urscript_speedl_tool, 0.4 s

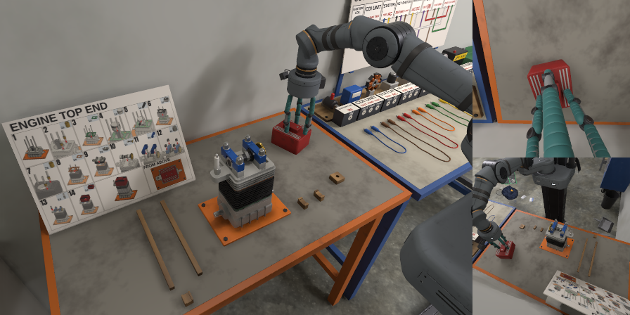R 223 606 888, 1 100 0, -18 0 -98, 58. Base. Camera 684, 1 65 76, 100 -2 0

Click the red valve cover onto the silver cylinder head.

speedl(in_tool([0.000, 0.000, 0.000, 0.00, 0.00, 0.00]), a=5)
rq_move(220)
set_base([0.000, 0.000, 0.000])
